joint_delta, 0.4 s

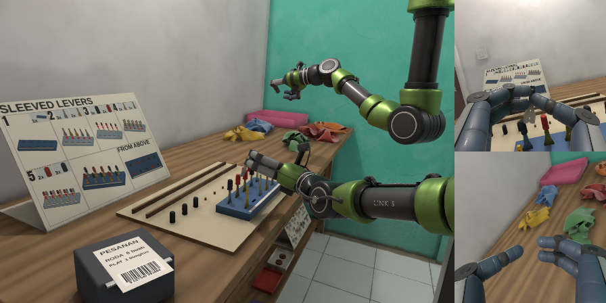R joints 36 -12 128 45 -48 85, 510 -475 262, 65 -57 -50, -75 -58 -32, 19, tips 0 -18 130, 12 18 130, -12 17 131. L joints -38 -34 103 -9 21 76, 398 60 150, 97 -6 24, 1 -95 -30, 0, tips 0 9 129, 12 -7 131, -12 -8 131. Torso joints 647. Base. Camera 109 739 364, 44 -86 -27, -88 -47 4

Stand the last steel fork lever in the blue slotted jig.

R500500500500500500499t500500500i500500500m500500500 L487498464474596778500t500494497i500504498m500504498 B500500500
